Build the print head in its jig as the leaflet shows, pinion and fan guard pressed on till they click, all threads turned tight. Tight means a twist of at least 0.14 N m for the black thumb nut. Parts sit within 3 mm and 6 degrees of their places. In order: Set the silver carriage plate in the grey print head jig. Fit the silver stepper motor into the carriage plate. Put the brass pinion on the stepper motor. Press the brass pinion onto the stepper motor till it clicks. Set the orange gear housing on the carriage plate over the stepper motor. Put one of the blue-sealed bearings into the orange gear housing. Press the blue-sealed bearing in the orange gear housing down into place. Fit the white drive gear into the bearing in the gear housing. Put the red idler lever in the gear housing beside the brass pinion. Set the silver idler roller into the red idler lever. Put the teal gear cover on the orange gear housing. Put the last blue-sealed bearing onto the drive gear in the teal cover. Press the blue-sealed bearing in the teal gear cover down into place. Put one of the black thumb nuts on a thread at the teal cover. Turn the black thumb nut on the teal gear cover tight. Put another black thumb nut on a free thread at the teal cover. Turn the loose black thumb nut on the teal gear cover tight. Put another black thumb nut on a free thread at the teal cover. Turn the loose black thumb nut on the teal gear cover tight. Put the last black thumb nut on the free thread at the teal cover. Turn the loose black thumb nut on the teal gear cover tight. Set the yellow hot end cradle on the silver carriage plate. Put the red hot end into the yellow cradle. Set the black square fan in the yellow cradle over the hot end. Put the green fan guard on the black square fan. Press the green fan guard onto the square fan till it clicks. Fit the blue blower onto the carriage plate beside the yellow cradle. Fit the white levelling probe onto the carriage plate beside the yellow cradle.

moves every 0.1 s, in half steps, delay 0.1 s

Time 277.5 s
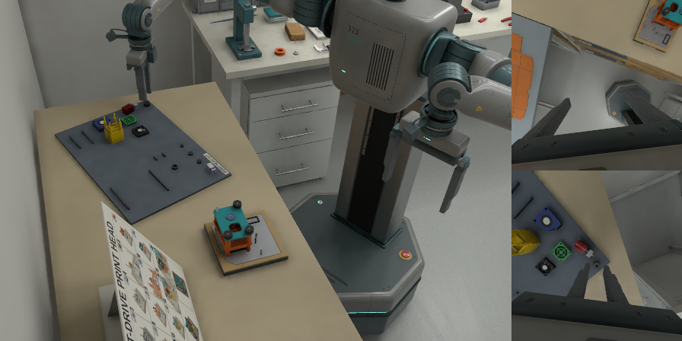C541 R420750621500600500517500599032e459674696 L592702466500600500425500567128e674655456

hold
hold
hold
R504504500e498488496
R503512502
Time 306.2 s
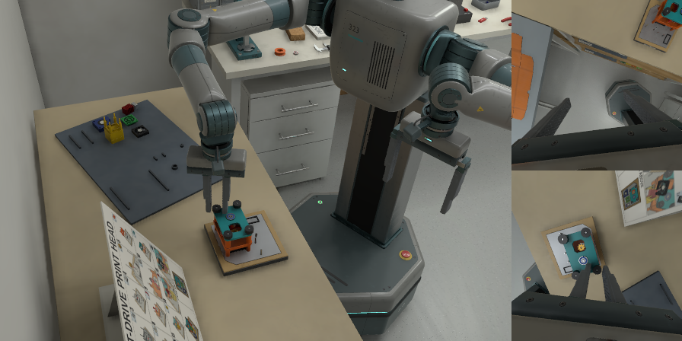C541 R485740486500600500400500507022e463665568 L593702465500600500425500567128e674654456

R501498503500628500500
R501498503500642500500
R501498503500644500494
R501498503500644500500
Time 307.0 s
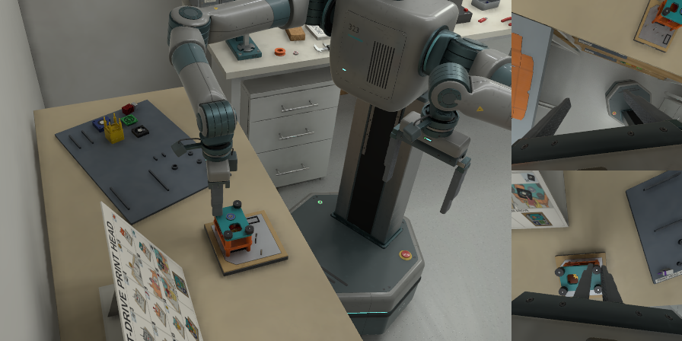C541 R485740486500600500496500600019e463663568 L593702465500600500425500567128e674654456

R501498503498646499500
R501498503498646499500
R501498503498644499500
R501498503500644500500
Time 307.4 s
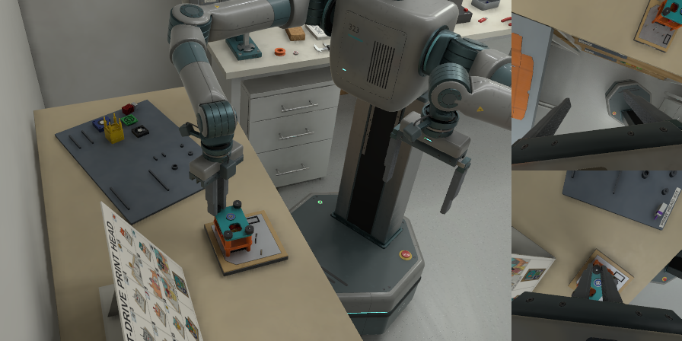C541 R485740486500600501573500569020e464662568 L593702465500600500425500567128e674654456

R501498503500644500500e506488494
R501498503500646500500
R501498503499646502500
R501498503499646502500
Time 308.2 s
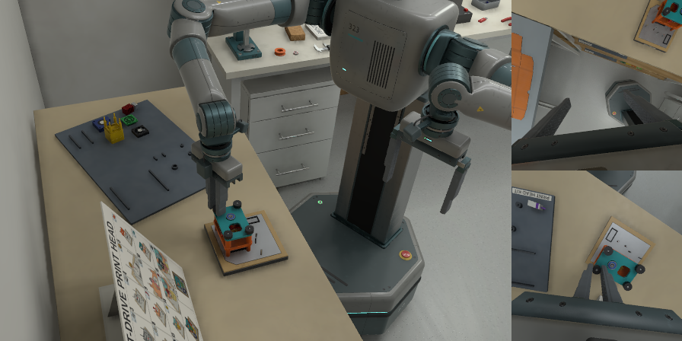C541 R485740486500600500559500419020e464658568 L593702465500600500425500567128e674654456

R501498503500644500500
R501498503500646500500
R501498503500646500500
R501498503500638500500
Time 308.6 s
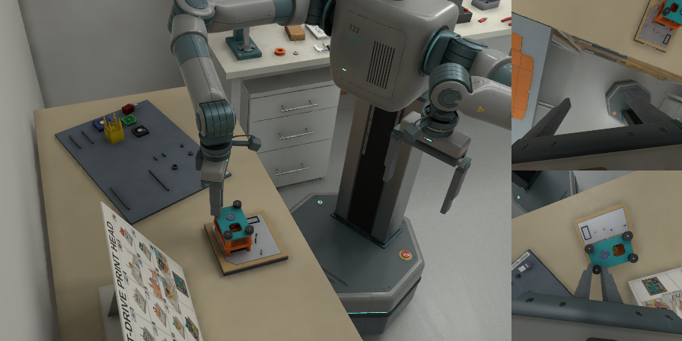C541 R485740486501600500478500402020e465654567 L593702465500600500425500567128e674654456

R501498503500596500500
R501498503500552500500
hold
hold
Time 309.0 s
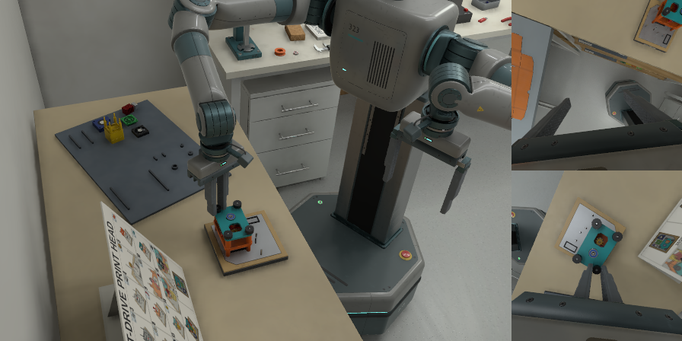C541 R485740486500600500425500434020e466652567 L593702465500600500425500567128e674654456

hold
R501498503500452500510
R501498503500404500508
R500498504500368500500
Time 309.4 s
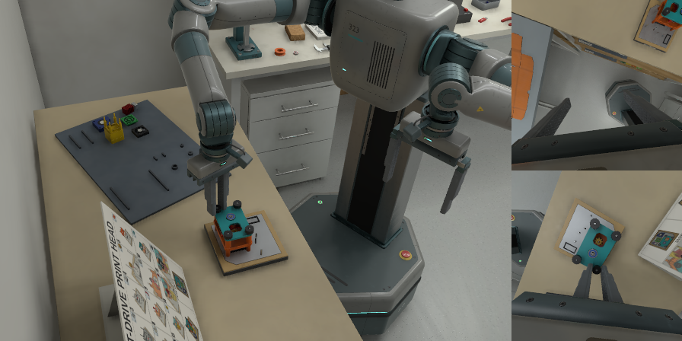C541 R485740486500600500427500432030e466652567 L593702465500600500425500567128e674654456

R498498503500358500500e498516499
R498498503500356500500
R501498503500354500500
R501498503500354500500
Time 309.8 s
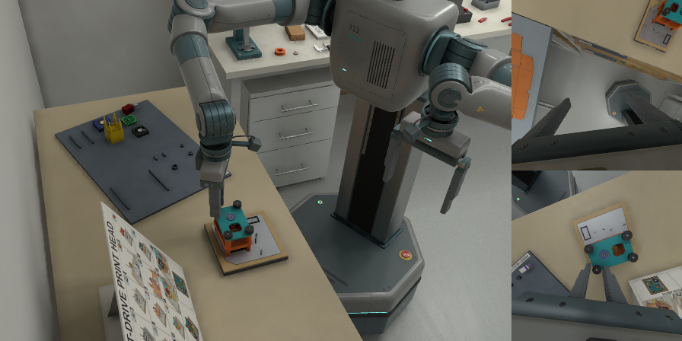C541 R485740486501600500498500400030e465655567 L593702465500600500425500567128e674654456

R501498503498356499500
R498498503498356499500
R500498504500356500500
R498498503500356500500
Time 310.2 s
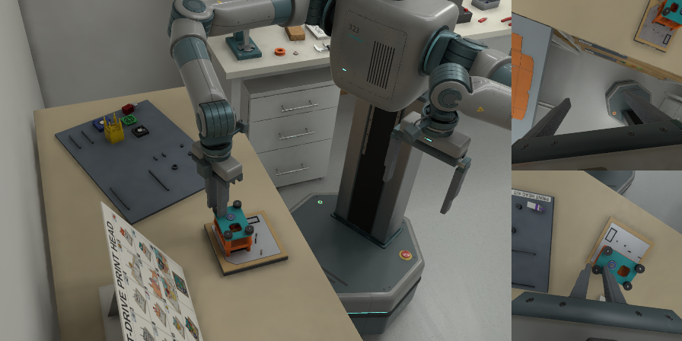C541 R485740486501600501574500432028e464658568 L593702465500600500425500567128e674654456

R501498503500356500500
R499498502500354500500
R501500503500354500500
R501498503500354500500e502508497
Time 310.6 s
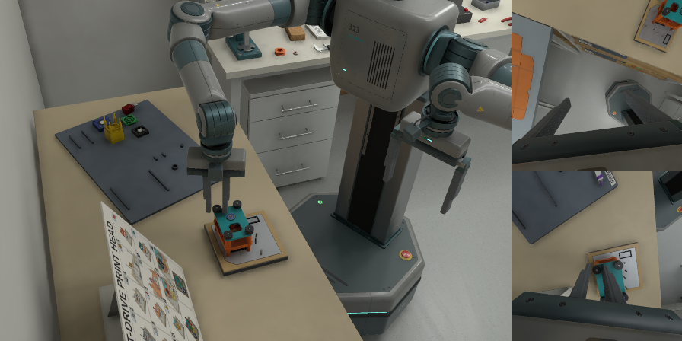C541 R485740486500600501599500511028e464661568 L593702465500600500425500567128e674654456

R500498504500356500500
R499498502500356500500
R499498502500356500500
R501498503500354500500
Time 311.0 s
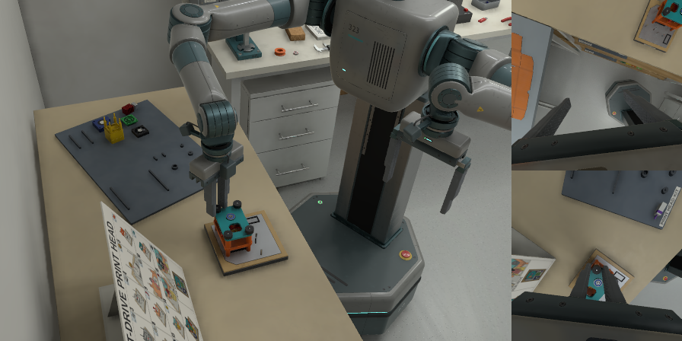C541 R485740486499600501558500582028e464662568 L593702465500600500425500567128e674654456

R501498503500354500500
R501498503500354500500
R501498503500356500500
R501498503500356500500
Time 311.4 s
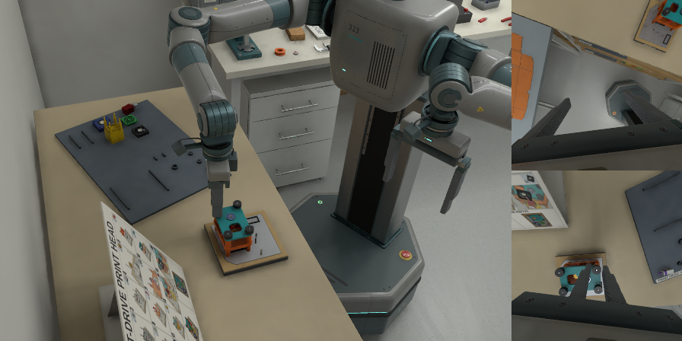C541 R485740486499600500476500597028e463664568 L593702465500600500425500567128e674654456

R501498503500356500500e502504497
R501498503500356500500
R501498503500364500500
R501498503500402500500
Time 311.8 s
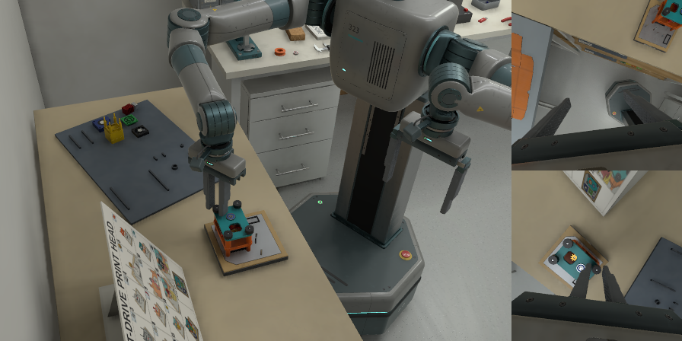C541 R485740486500600499411500547028e463665569 L593702465500600500425500567128e674654456

hold
R499498502500482500500
hold
hold
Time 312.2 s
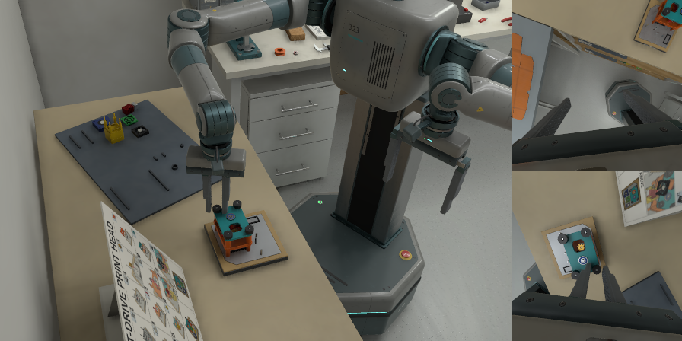C541 R485740486500600500400500505028e463666569 L593702465500600500425500567128e674654456

hold
R501498503499548502472
R501498503499596502500
R501498503500632500500
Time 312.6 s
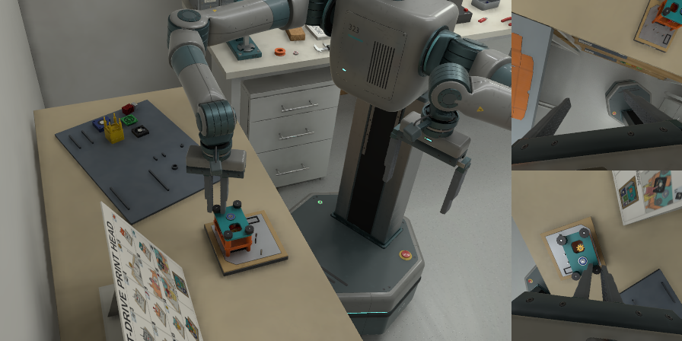C541 R485740486500600500401500517020e463666568 L593702465500600500425500567128e674654456

R501498503500642500500
R501498503500644500500
R501498503500646500500e505492496
R501498503500646500500
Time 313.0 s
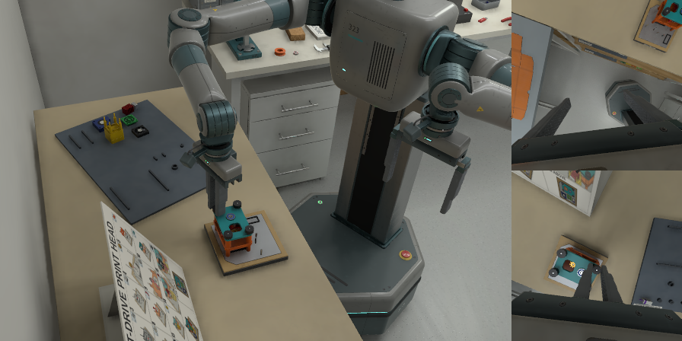C541 R485740486500600500446500584019e463665568 L593702465500600500425500567128e674654456

R501498503500646500500
R501498503500646500500
R501498503500646500500
R501498503500644500500e505492496
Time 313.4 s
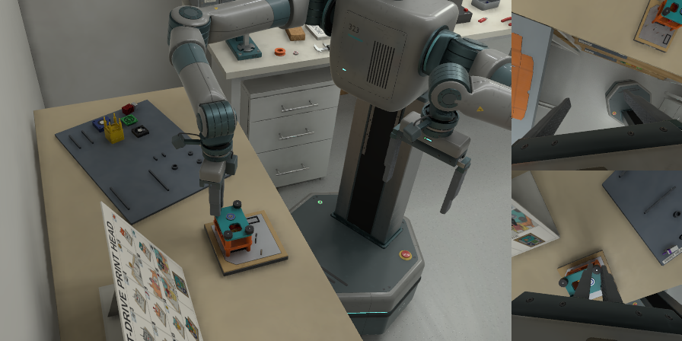C541 R485740486500600500528500596019e463663568 L593702465500600500425500567128e674654456

R501498503500644500500
R501498503500644500500
R501498503500646500500
R501498503500646500500
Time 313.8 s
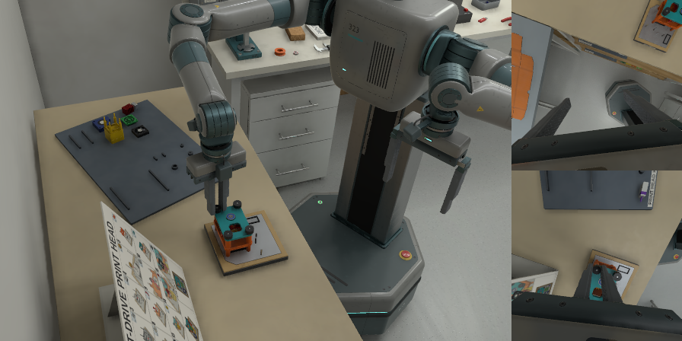C541 R485740486500600501590500543019e464662568 L593702465500600500425500567128e674654456

R501498503500646500500e506488494
R501498503500646500500
R501498503500646500500
R501498503500646500500
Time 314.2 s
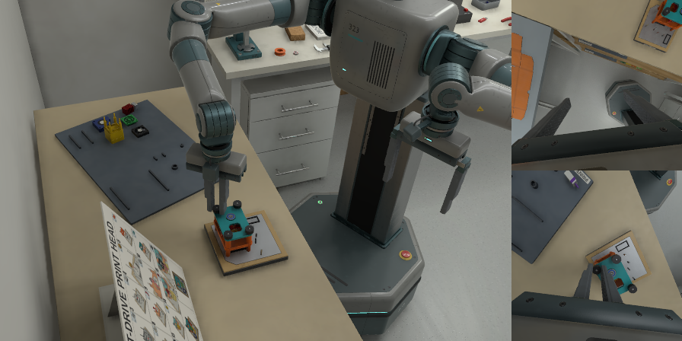C541 R485740486501600501592500460019e464659568 L593702465500600500425500567128e674654456

R501498503500644500500
R501498503500646500500
R501498503500646500500e508482495
R501498503500648500500
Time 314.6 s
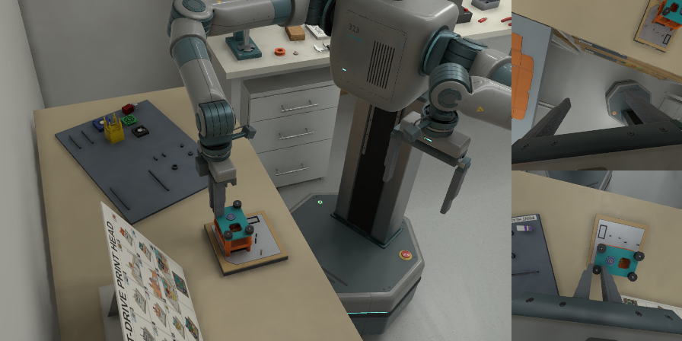C541 R485740486501600500531500405019e464657568 L593702465500600500425500567128e674654456

R499498502500648500500
R499498502500648500500
R498498503500640500500
R501498503500600500500
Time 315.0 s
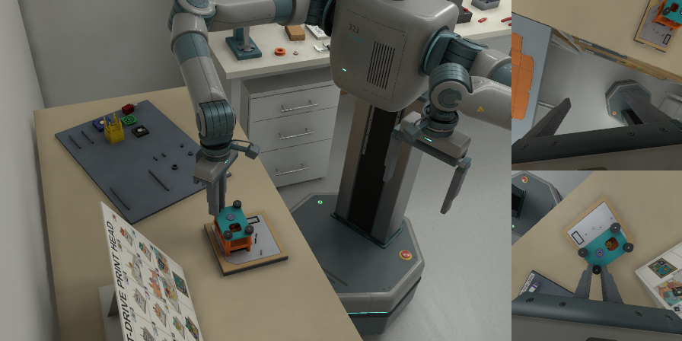C541 R485740486501600500449500414020e465654567 L593702465500600500425500567128e674654456

hold
R501498503500520500500
hold
hold
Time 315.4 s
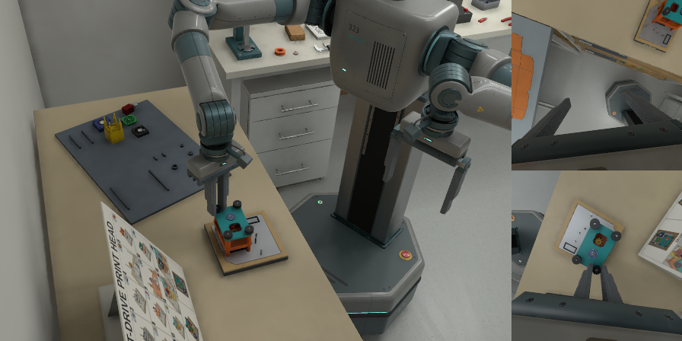C541 R485740486500600500424500435020e466652567 L593702465500600500425500567128e674654456

R501498503500502500510
R501498503500502500508
hold
hold
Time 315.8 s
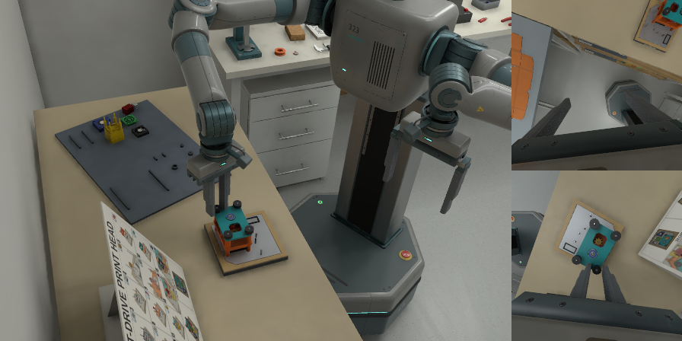C541 R485740486500600500423500436027e466652567 L593702465500600500425500567128e674654456

R501496503
R501488503
R501478503
R500470504
R496470507500498500500
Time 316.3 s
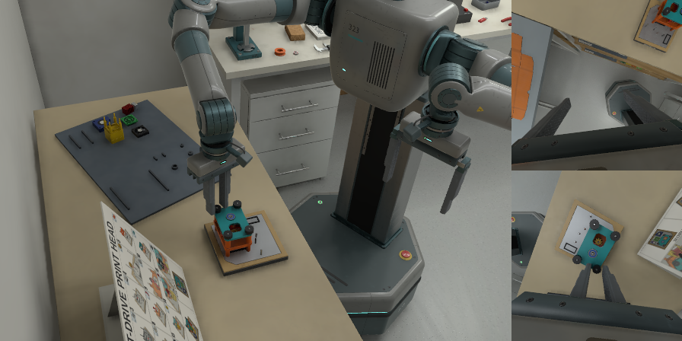C541 R485738486500600500423500436027e466651567 L593702465500600500425500567128e674654456

R487478518500492500500
R472488534500484500500
R442494567500468500500
R414496597500454500500
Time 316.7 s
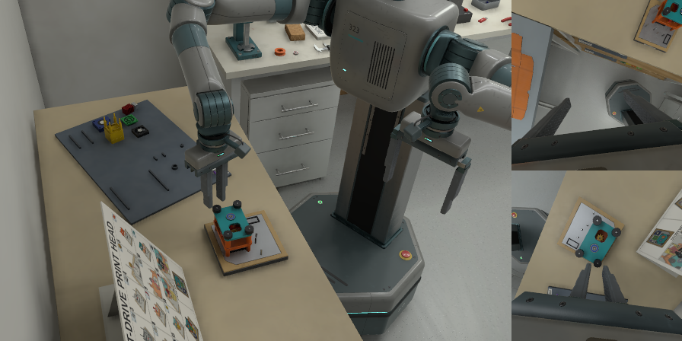C541 R483735489500600500427500432027e465649570 L593702465500600500425500567128e674654456

R393498620500442500500
R387498630500438500500e430504628
R383500635500436500500e437508633
R383498635500436500500e446510633
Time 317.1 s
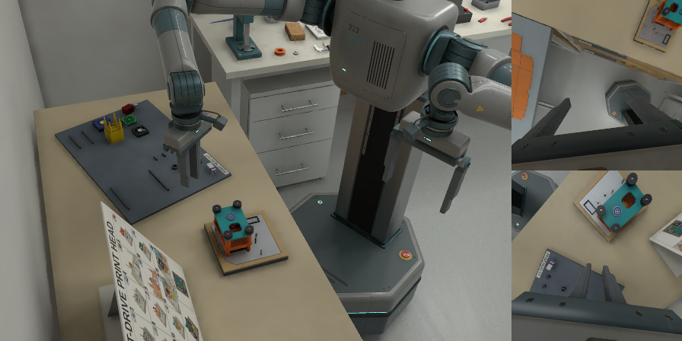C541 R465735508500600500453500412027e453649588 L592702466500600500425500567128e674654456

R383498635500434500500e453516636
R383498635500434500500
R383498635502434501500
R383498635502436501500
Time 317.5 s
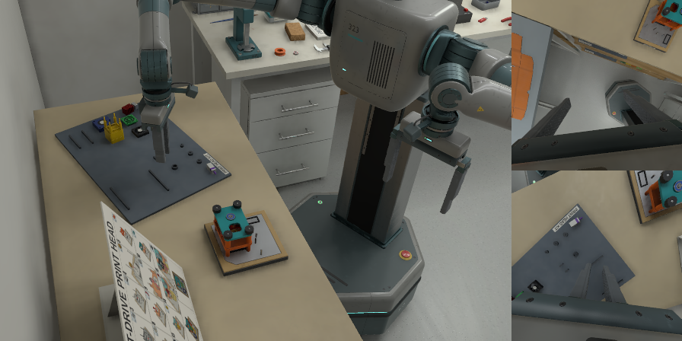C541 R445735531501600499489499401027e444651612 L593702465500600500425500567128e675654456

R383498632502436501500
R383500632502434501500e494516609
R383500632502434501500
R386502631502434501500
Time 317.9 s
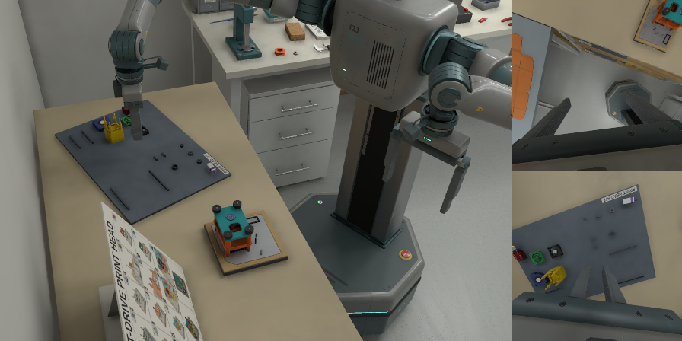C541 R425735553501600500527500404027e441655634 L592702466500600500425500567128e674654456

R395506623502440501500
R410512607500448500500
R435510578500462500500
R459508547502476501500
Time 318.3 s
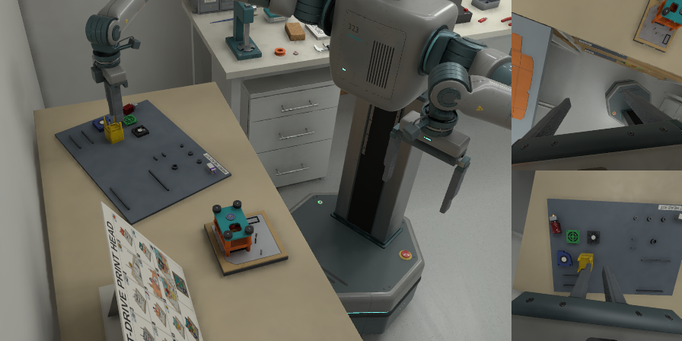C541 R407736573501600500558499418027e442659649 L592702466500600500425500567128e674654456

R481502523
hold
hold
R502498501
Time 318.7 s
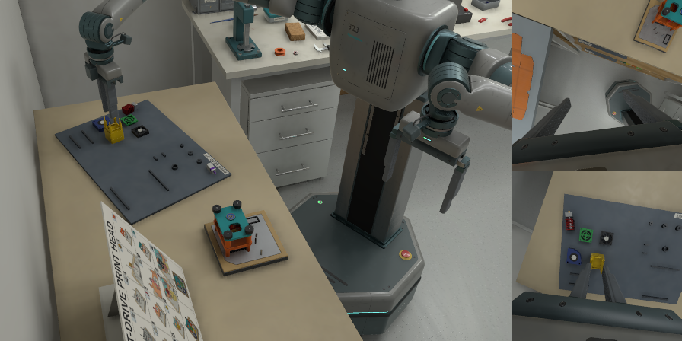C541 R403737577501600501564500423027e442660652 L592702466500600500425500567128e674654456

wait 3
R503498499
R504498498
hold
hold
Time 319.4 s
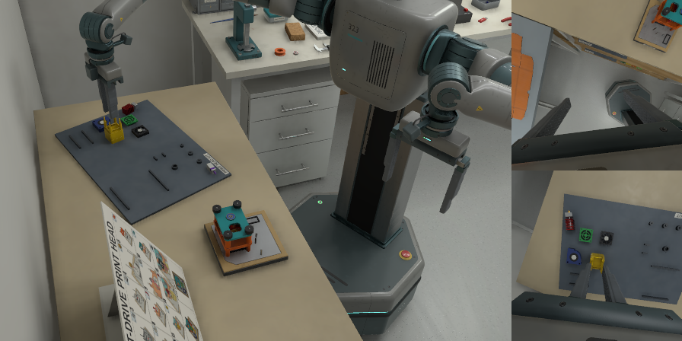C541 R403737577500600501564500423027e442660652 L592702466500600500425500567128e674654456

hold
hold
R502498501498500499526
hold
hold
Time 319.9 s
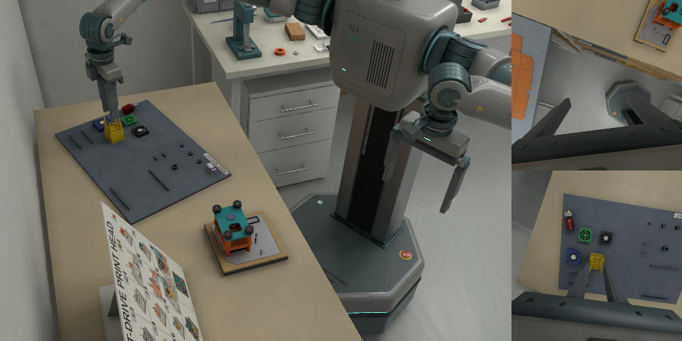C541 R403737577501600500564500423048e442660652 L592702466500600500425500567128e674654456

hold
R502502501
R502510501
R502526501
R502546501
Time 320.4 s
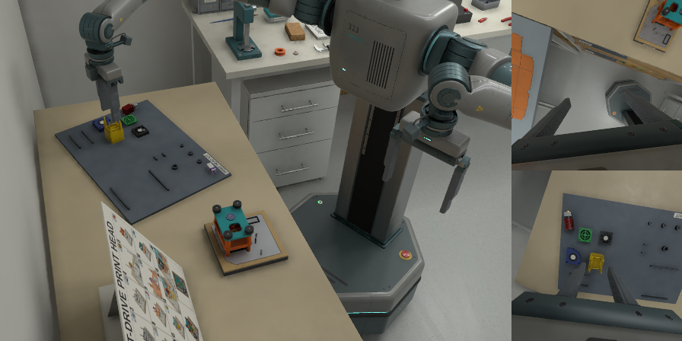C541 R403738577501600500564499423053e442660652 L592702466500600500425500567128e674654456

R502562501501502503500e495518485
R502568501
R502560501
R502546501
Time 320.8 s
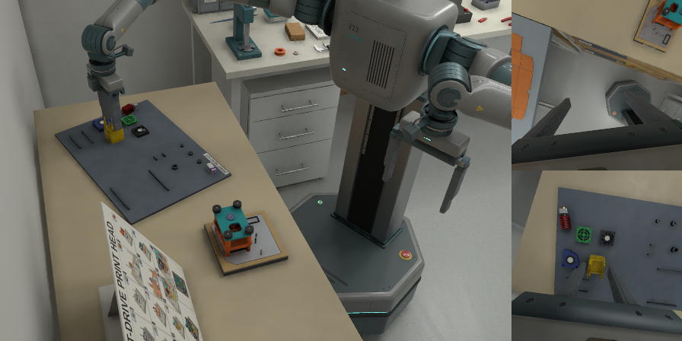C541 R403747577500600501563500422053e441663651 L592702466500600500425500567128e674654456

R502530501498500499500
R502516501
R502508501
hold
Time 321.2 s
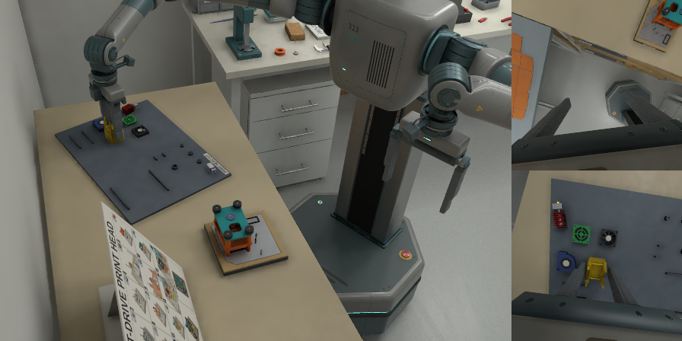C541 R403754577501600500563500422053e441666650 L592702466500600500425500567128e674654456

hold
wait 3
R501498503500500500493
hold
R502498501500500500493
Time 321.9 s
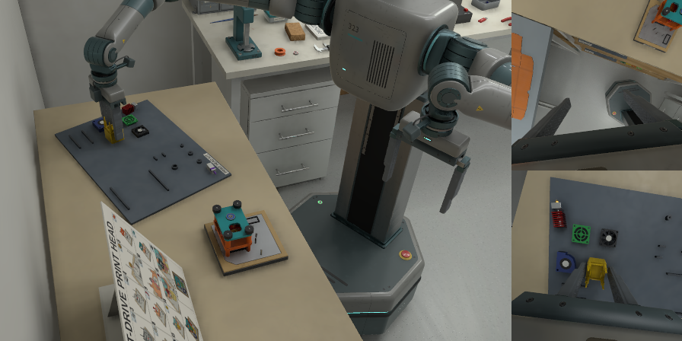C541 R403755577501600500563500422047e441666650 L592702466500600500425500567128e674654456

hold
R502498501500500500493
hold
R507490497
R512480491
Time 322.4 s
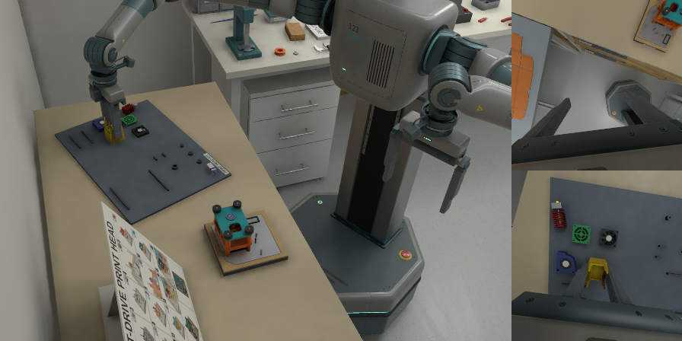C541 R403755577501600500563499422041e441666650 L592702466500600500425500567128e674654456

R535454470500504500500
R566422442500506500500
R599396416500508500500e500446455
R620386398502510501500
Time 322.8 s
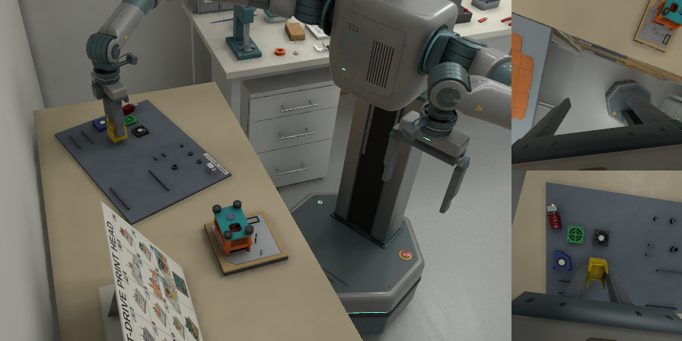C541 R408749573501600500562499421041e441664649 L592702466500600500425500567128e674654456

R631400391500512500500
R634428386501512498500
R634458386499512497500
R634480386501512498500e509472383
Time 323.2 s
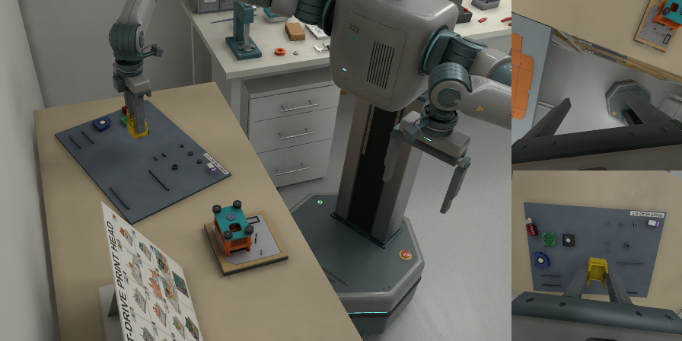C541 R429732554500600500556500417041e441654638 L593702466500600500425500567128e674654456

R634492386500512500500e515476377
R635496384498512499500e521478372
R635498384498512499500e527486369
R634498386498512499500e536488362
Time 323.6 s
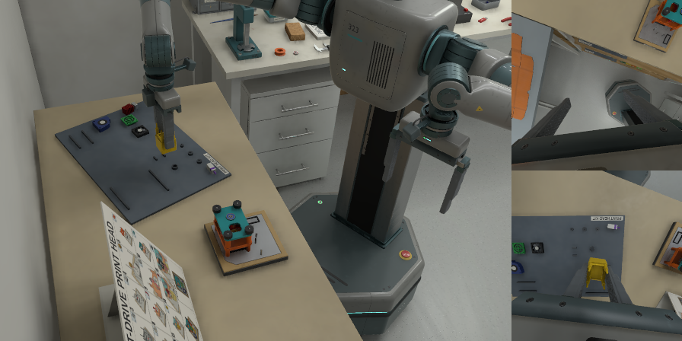C541 R451730535500600501550501414041e443650618 L592702465500600500425500567128e674654456

R634498386498512499500e545492359
R634498386498512499500e553494361
R634498386498512499500e563496360
R632498386498512499500e572500361
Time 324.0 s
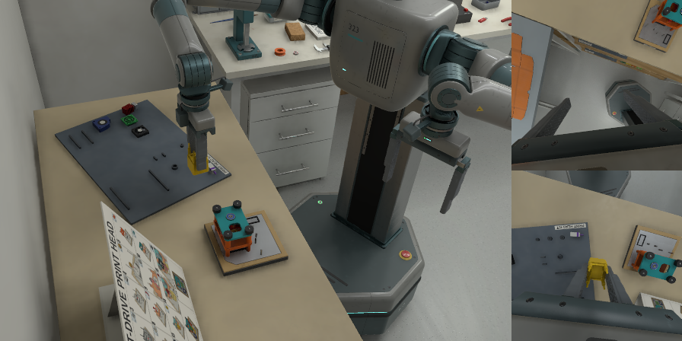C541 R474730515500600501544501410041e450647595 L593702465500600500425500567128e674654456

R631498388498510499500e581500366
R626498392498510499500
R612498407498510499500
R586498429
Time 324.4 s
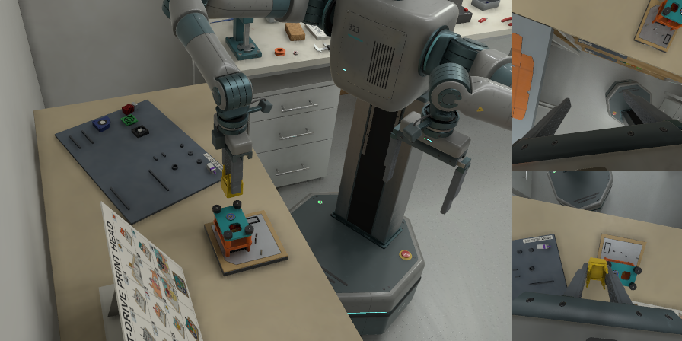C541 R496730495501600501538501408041e464646572 L593702465500600500425500567128e674654456

R556504455498506499500
R528514477
R511534493
R503556499
